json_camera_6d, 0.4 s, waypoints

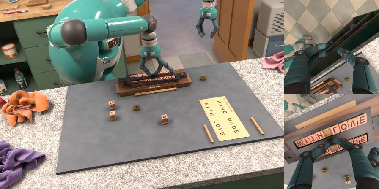R 46 -93 1246, 10 80 60, 98 2 -18, 52, tips 0 -12 145, 12 11 147, -12 103 129. L 338 -313 1446, 9 80 59, 79 30 -54, 30, tips 0 24 146, 12 -23 147, -12 -23 147. Base. Camera 1605, -9 -80 -60
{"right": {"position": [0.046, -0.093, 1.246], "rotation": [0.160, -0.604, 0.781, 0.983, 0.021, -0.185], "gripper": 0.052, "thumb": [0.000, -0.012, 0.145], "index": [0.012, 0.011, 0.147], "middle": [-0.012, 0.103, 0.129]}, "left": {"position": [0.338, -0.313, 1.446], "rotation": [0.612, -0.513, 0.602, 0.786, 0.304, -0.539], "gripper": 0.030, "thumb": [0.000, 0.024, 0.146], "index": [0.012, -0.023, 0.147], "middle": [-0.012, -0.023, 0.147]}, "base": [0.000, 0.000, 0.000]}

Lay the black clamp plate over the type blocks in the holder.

{"right": {"position": [0.046, -0.093, 1.246], "rotation": [0.159, -0.604, 0.781, 0.983, 0.021, -0.184], "gripper": 0.039, "thumb": [0.000, -0.009, 0.144], "index": [0.012, -0.001, 0.144], "middle": [-0.012, 0.105, 0.127]}, "left": {"position": [0.337, -0.313, 1.446], "rotation": [0.612, -0.513, 0.602, 0.785, 0.295, -0.545], "gripper": 0.031, "thumb": [0.000, 0.024, 0.146], "index": [0.012, -0.023, 0.147], "middle": [-0.012, -0.022, 0.147]}, "base": [0.000, 0.000, 0.000]}
